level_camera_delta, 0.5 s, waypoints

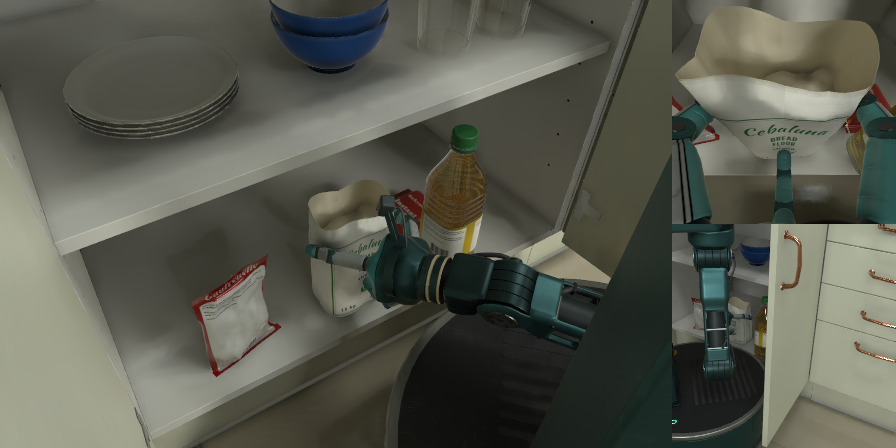R 31 628 577, -42 56 71, 89 41 20, 117, tips 0 -81 152, 68 39 153, -35 20 156. Camera 739, -1 69 72, 100 2 0

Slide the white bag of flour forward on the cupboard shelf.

R509472488500500501531t500487495i523513487m472516497
